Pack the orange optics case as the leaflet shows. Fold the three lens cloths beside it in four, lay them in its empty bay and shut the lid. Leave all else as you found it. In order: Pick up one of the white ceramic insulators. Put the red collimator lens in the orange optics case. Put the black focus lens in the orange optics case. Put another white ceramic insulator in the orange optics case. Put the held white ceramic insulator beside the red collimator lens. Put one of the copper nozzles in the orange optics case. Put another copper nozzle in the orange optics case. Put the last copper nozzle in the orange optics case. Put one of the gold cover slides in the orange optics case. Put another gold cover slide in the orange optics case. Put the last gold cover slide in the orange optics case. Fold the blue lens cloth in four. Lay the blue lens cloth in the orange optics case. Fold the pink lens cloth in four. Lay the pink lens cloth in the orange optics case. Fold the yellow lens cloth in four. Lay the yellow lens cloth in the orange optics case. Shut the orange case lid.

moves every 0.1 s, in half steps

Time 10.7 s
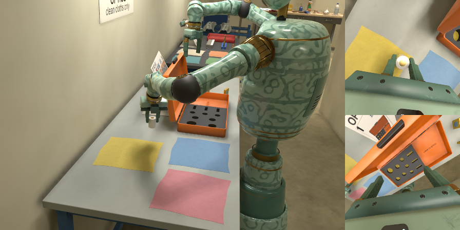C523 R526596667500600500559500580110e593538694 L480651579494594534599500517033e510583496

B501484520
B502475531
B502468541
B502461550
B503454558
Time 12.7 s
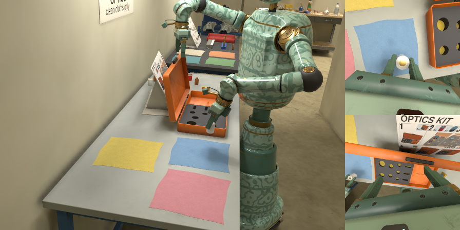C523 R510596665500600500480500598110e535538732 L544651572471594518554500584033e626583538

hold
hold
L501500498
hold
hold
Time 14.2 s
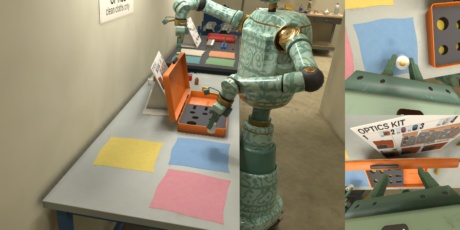C523 R510596696500600499503501600080e540539762 L545651572471594518553500585033e627583539

R502502604503520499500
R503502602502520501500
R506504599500522500500
R508508600501522498500
R512510602503522499500
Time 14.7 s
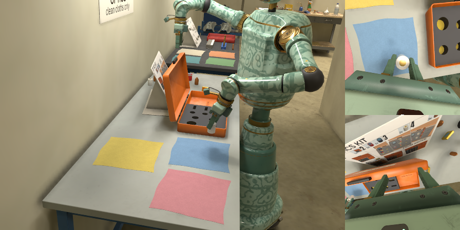C523 R511598724500600499523501597080e552543783 L545651572471594518553500585033e627583539

R514510601502520501500
R517512600501520498500
R517512600501520498500
R515512599502522501500
R515514599502522501500
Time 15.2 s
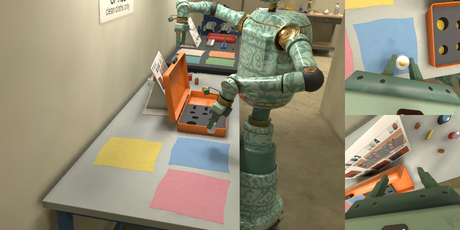C523 R515601748500600499539501592080e569551799 L545651572471594518553500585033e627583539

R518516598503520499500
R520520599503520499500
R519524597503520499500
R520530595500518500500
R523536592500516500500
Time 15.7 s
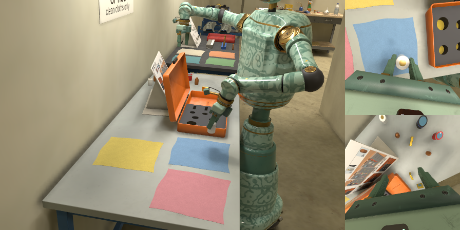C523 R520608776500600499558501582080e585562807 L545651572471594518553500585033e627583539

R525542589503516499500
R527550585503514499500
R527556580502512501500
R530558575502512501500
R530562573500512500500
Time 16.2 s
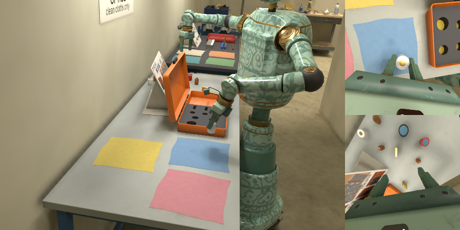C523 R527620797500600500567501575080e599570810 L545651572471594518553500585033e627583539

R531564572500510500500
R530562571502510501500e530506502
R530562571502510501500e521498502
R530564569502510501500e513496502
R527568563500510500500e506494501
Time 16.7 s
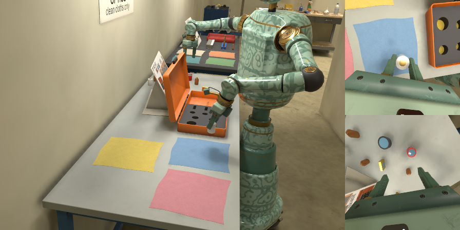C523 R535637816500600500574500568080e606571810 L545651572471594518553500585033e627583539

R522570554500508500500e493490501
R515570537502504501500e484484501
R509570522e471486499
R505558512e471488499
R501540507
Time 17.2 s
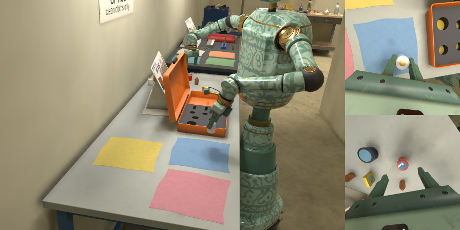C523 R540657827500600500577500564080e601568810 L545651572471594518553500585033e627583539

R503522504
hold
hold
hold
R498508499500500500486
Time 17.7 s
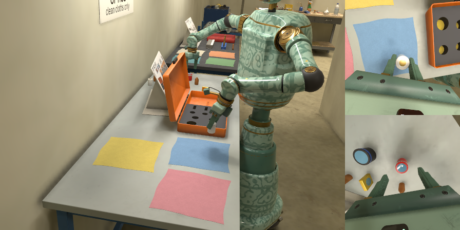C523 R540661828500600500577500564080e599568810 L545651572471594518553500585033e627583539

R497518501
R497530501
R497538501
R496540503500502500500
R498540504
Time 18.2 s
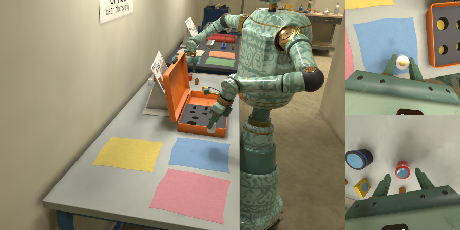C523 R540669828500600500577500563066e591568808 L545651572471594518553500585033e627583539

R498532504
R499522502
R500512500
hold
hold
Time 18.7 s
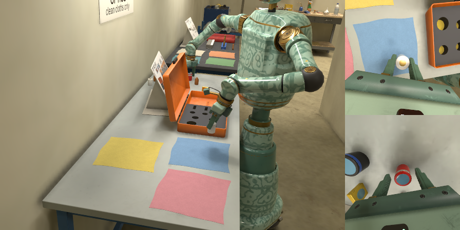C523 R539675829500600500578500563066e585569807 L545651572471594518553500585033e627583539

R500498500500500500460
R500498500500500500460
R500500500500500500460
R500500500500500500490
R500500500500500500490
R500500500500500500490
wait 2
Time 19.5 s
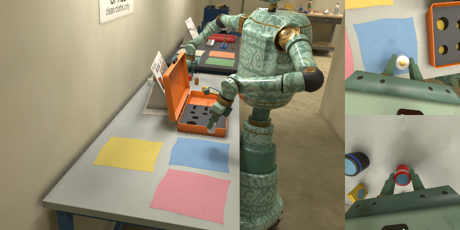C523 R539675829501600500578499563039e585569807 L545651572471594518553500585033e627583539

hold
hold
R503486499
R503470499
R500452500499500502500
R502440496e547490512
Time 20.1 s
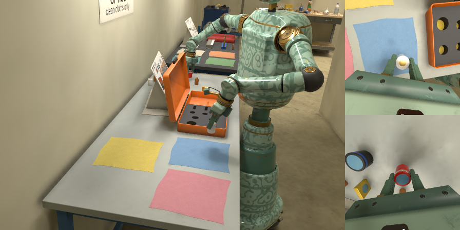C523 R539667829500600500577500563039e591568808 L545651572471594518553500585033e627583539

R503436486500498500500e545488509 Le498496499
R503442472500496500500
R505462445500490500500
R507484414498486499500
R509498402498484499500
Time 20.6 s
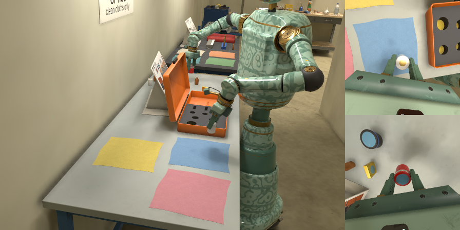C523 R540657817500600500573500568039e602565810 L545651572471594518553500585033e627583538

R508500399498484499500
R508500399498484499500e499502502
R510500400498484499500e492504498
R513500402500482500500e486502497
R516500401500482500500e481502497
